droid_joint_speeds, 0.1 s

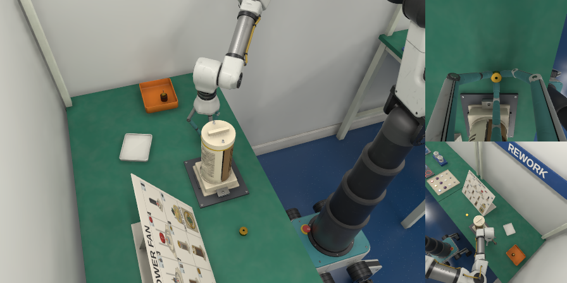R joints 61 60 -100 106 63 -62 -98, 468 -329 35, 0 0 -100, -89 46 0, 18, tips 0 -15 198, 14 8 199, -13 8 199. Torso joints 534. Base. Camera 701 428 979, -20 -60 -78, -96 29 3

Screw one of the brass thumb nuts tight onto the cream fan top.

[0.16, 0.07, 0.02, 0.19, 0.10, -0.16, -0.31, 0.89, 0.000, 0.000, 0.000, 0.000, 0.000, 0.000, 0.000, 0.000, 0.000, 0.000, 0.000, 0.000, 0.00]
